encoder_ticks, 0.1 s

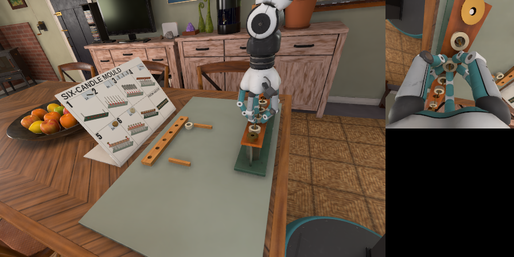R joints -4 24 135 0 22 29, 422 26 142, -1 0 -100, 91 -42 -1, 27, tips 0 -21 146, 20 -7 146, 13 18 146, -12 17 146, -20 -7 147. Torso joints 756. Base. Camera 275 525 455, 52 -64 -56, -82 -56 -12
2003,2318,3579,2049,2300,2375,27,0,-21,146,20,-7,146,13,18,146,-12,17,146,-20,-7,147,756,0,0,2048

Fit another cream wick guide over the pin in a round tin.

2005,2327,3579,2049,2287,2373,11,0,-12,142,9,-2,140,7,7,140,-6,8,142,-7,-4,141,756,0,0,2048
